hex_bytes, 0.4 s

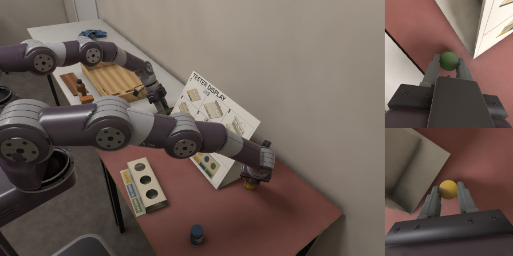R 253 727 632, 12 88 47, 97 0 -24, 35. L -98 732 1037, 40 91 -9, -22 1 -97, 36. Base. Camera 1586, 3 63 78, 100 -5 0

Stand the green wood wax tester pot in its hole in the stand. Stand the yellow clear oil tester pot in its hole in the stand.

7AA78E636800800800FFF8E38346437D87F784DFEB800800800
